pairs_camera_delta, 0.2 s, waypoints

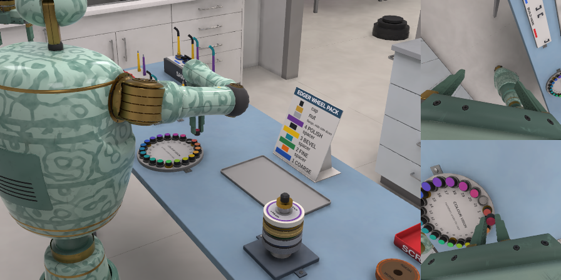R -46 -37 1834, 0 89 47, 86 -23 45, 19. L -677 -338 1843, 0 88 47, 98 9 -18, 110. Base. Camera 911, 0 -88 -47

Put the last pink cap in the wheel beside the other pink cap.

R: position x=-22 y=+2 z=+20 rotation rx=+0.5 ry=-4.8 rz=-2.6 grip=-19 | L: position x=+0 y=+0 z=+0 | base forward=+0 left=+0 turn_left=+0.0
